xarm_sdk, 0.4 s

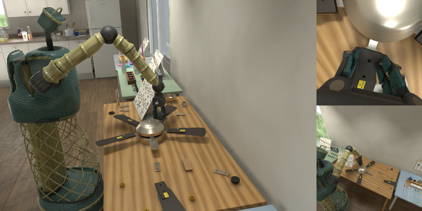R 790 -4 870, 0 0 -100, -93 37 0, 53. Base. Camera 984 -1802 1708, -10 92 -39, 99 9 -4
arm.set_servo_cartesian([790.0, -3.9, 869.9, 180.0, 0.1, -111.5])
arm.set_gripper_position(405)
base.move(0.0, 0.0, 0.0)

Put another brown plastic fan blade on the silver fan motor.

arm.set_servo_cartesian([789.8, -3.5, 859.5, 180.4, 0.2, -111.5])
arm.set_gripper_position(323)
